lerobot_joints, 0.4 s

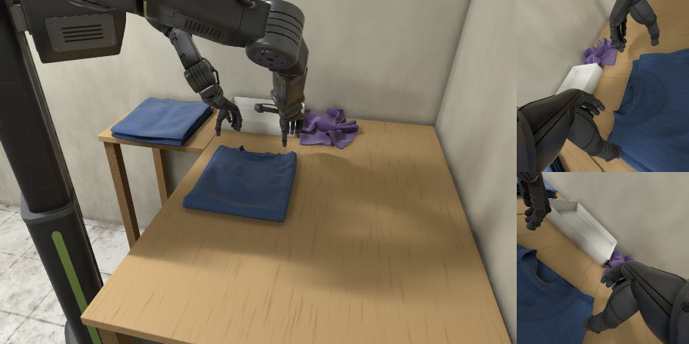R joints 72 25 -121 75 49 -12 40, 548 -62 96, 4 4 -100, 67 74 5, 62, tips 13 2 105, 17 77 106, 4 77 105, -11 77 102, -23 79 90. L joints 60 24 -111 105 22 -81 117, 408 58 98, -9 -2 -100, -96 -26 9, 63, tips 12 -2 105, 18 -77 105, 3 -77 105, -11 -77 102, -23 -76 91. Torso joints 903. Base. Camera -7 -906 612, 40 74 -54, 88 -47 0
{"right_j1.pos": 72.5, "right_j2.pos": 24.9, "right_j3.pos": -121.1, "right_j4.pos": 74.7, "right_j5.pos": 48.6, "right_j6.pos": -11.5, "right_j7.pos": 40.2, "right_grip.pos": 78, "right_thumb_x.pos": 12.5, "right_thumb_y.pos": 1.8, "right_thumb_z.pos": 104.5, "right_index_x.pos": 17.2, "right_index_y.pos": 76.8, "right_index_z.pos": 105.7, "right_middle_x.pos": 3.6, "right_middle_y.pos": 76.9, "right_middle_z.pos": 105.1, "right_ring_x.pos": -10.9, "right_ring_y.pos": 77.3, "right_ring_z.pos": 102.5, "right_little_x.pos": -23.1, "right_little_y.pos": 78.5, "right_little_z.pos": 90.3, "left_j1.pos": 60.0, "left_j2.pos": 24.4, "left_j3.pos": -111.2, "left_j4.pos": 104.9, "left_j5.pos": 21.8, "left_j6.pos": -81.0, "left_j7.pos": 116.7, "left_grip.pos": 78, "left_thumb_x.pos": 12.5, "left_thumb_y.pos": -1.7, "left_thumb_z.pos": 104.6, "left_index_x.pos": 18.0, "left_index_y.pos": -77.0, "left_index_z.pos": 105.2, "left_middle_x.pos": 2.9, "left_middle_y.pos": -77.3, "left_middle_z.pos": 105.1, "left_ring_x.pos": -10.5, "left_ring_y.pos": -77.3, "left_ring_z.pos": 102.0, "left_little_x.pos": -22.6, "left_little_y.pos": -75.5, "left_little_z.pos": 91.4, "t1.pos": 903.3, "forward.pos": 0.0, "left.pos": 0.0, "turn_left.pos": 0.0}

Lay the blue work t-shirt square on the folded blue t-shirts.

{"right_j1.pos": 73.5, "right_j2.pos": 23.5, "right_j3.pos": -124.6, "right_j4.pos": 73.4, "right_j5.pos": 51.7, "right_j6.pos": -10.5, "right_j7.pos": 39.6, "right_grip.pos": 77, "right_thumb_x.pos": 12.6, "right_thumb_y.pos": 1.6, "right_thumb_z.pos": 104.5, "right_index_x.pos": 17.2, "right_index_y.pos": 76.9, "right_index_z.pos": 105.7, "right_middle_x.pos": 3.6, "right_middle_y.pos": 76.6, "right_middle_z.pos": 105.1, "right_ring_x.pos": -10.9, "right_ring_y.pos": 76.9, "right_ring_z.pos": 102.5, "right_little_x.pos": -23.1, "right_little_y.pos": 79.3, "right_little_z.pos": 90.2, "left_j1.pos": 70.0, "left_j2.pos": 13.3, "left_j3.pos": -126.3, "left_j4.pos": 100.5, "left_j5.pos": 33.5, "left_j6.pos": -82.7, "left_j7.pos": 140.1, "left_grip.pos": 78, "left_thumb_x.pos": 12.5, "left_thumb_y.pos": -1.5, "left_thumb_z.pos": 104.6, "left_index_x.pos": 17.9, "left_index_y.pos": -76.4, "left_index_z.pos": 105.1, "left_middle_x.pos": 3.0, "left_middle_y.pos": -77.4, "left_middle_z.pos": 105.1, "left_ring_x.pos": -10.5, "left_ring_y.pos": -77.1, "left_ring_z.pos": 102.0, "left_little_x.pos": -23.3, "left_little_y.pos": -78.4, "left_little_z.pos": 90.3, "t1.pos": 903.4, "forward.pos": 0.1, "left.pos": -0.1, "turn_left.pos": 0.0}
